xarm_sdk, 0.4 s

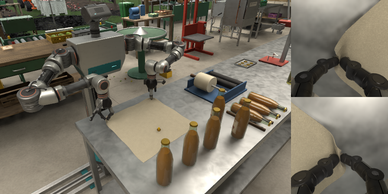R 426 -185 33, 0 0 -100, -70 -71 0, 0, tips 0 -9 145, 23 88 140, 0 8 147, -23 88 140. L 419 184 32, 0 0 -100, 72 -70 0, 0, tips 0 9 145, 23 -89 140, 0 -8 147, -23 -88 140. Base. Camera 1319 -583 742, -67 53 -51, 63 78 -2
right.set_servo_cartesian([426.5, -184.6, 33.2, -180.0, 0.0, -44.4])
right.set_gripper_position(0)
right.move_thumb(0.0, -9.3, 145.2)
right.move_index(23.0, 88.0, 140.2)
right.move_middle(0.0, 8.0, 147.3)
right.move_ring(-23.0, 88.0, 140.2)
left.set_servo_cartesian([418.7, 184.0, 32.1, -179.9, 0.3, 45.9])
left.set_gripper_position(0)
left.move_thumb(0.0, 9.2, 145.3)
left.move_index(23.0, -89.1, 139.7)
left.move_middle(0.0, -8.1, 147.1)
left.move_ring(-23.0, -88.4, 139.7)
base.move(0.0, 0.0, 0.0)

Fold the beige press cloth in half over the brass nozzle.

right.set_servo_cartesian([425.4, -184.9, 46.0, -180.0, -0.1, -44.3])
right.move_thumb(0.0, 0.5, 141.2)
right.move_index(23.0, 80.7, 143.9)
right.move_middle(0.0, -7.8, 140.3)
right.move_ring(-23.0, 80.7, 143.9)
left.set_servo_cartesian([418.7, 184.0, 45.4, -179.9, 0.3, 45.9])
left.move_thumb(0.0, -0.6, 141.4)
left.move_index(23.0, -82.2, 143.7)
left.move_middle(0.0, 7.7, 140.1)
left.move_ring(-23.0, -79.4, 144.7)
